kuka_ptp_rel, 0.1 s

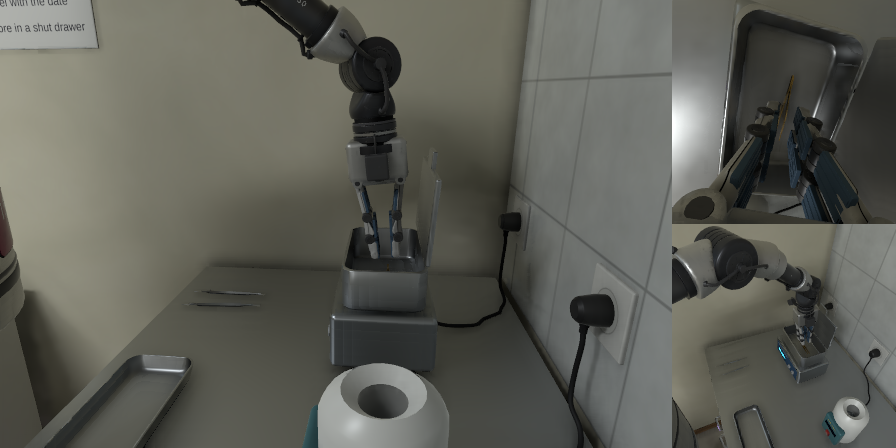R joints 25 74 53 -3 47 -68, 624 -286 1042, 8 -8 -99, 71 -70 11, 18. Torso joints 319. Camera 165 -739 1269, 60 75 -30, 78 -63 -1

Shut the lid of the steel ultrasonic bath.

PTP_REL {A1 -0.49, A2 -4.17, A3 5.65, A4 -2.06, A5 -3.81, A6 2.04}
GRIP(40.6)
